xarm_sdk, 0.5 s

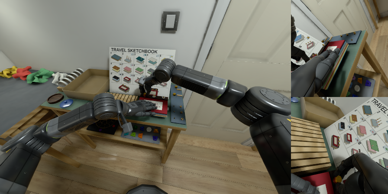R 602 43 877, 0 5 -100, 77 64 3, 8, tips 7 36 123, 24 57 125, 6 60 125, -10 41 57, -22 41 52. L 454 56 832, 9 -8 -99, -67 73 -12, 30, tips 56 -104 75, 27 -143 97, 4 -154 102, -18 -145 98, -40 -123 85. Base. Head 4 33. Camera 172 7 1256, 73 6 -68, 7 -100 -1
right.set_servo_cartesian([601.5, 43.2, 876.9, 178.1, -2.3, 130.1])
right.set_gripper_position(67)
right.move_thumb(7.4, 36.2, 122.7)
right.move_index(23.8, 57.3, 124.9)
right.move_middle(6.4, 60.3, 124.5)
right.move_ring(-10.0, 41.3, 56.7)
right.move_little(-21.7, 41.5, 51.6)
left.set_servo_cartesian([453.6, 55.5, 831.7, -173.1, 0.6, -137.5])
left.set_gripper_position(265)
left.move_thumb(55.9, -103.5, 74.9)
left.move_index(27.1, -143.2, 96.6)
left.move_middle(4.4, -153.8, 101.6)
left.move_ring(-18.0, -145.0, 97.6)
left.move_little(-39.7, -122.7, 85.0)
base.move(0.0, 0.0, 0.0)
head.move(3.9, 32.7)

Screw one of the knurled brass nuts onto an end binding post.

right.set_servo_cartesian([603.5, 42.2, 877.6, 178.2, -2.3, 132.5])
right.set_gripper_position(76)
right.move_thumb(7.1, 35.5, 122.8)
right.move_index(23.5, 57.8, 124.9)
right.move_middle(6.3, 60.4, 124.6)
right.move_ring(-10.5, 41.8, 55.9)
right.move_little(-21.4, 41.7, 51.0)
left.set_servo_cartesian([451.4, 58.3, 821.2, -177.0, 0.1, -137.3])
left.set_gripper_position(130)
left.move_thumb(56.0, -103.9, 75.2)
left.move_index(27.2, -143.2, 96.5)
left.move_middle(4.6, -133.8, 118.8)
left.move_ring(-17.9, -144.4, 98.2)
left.move_little(-40.0, -122.0, 85.6)
base.move(0.0, -0.1, 0.0)
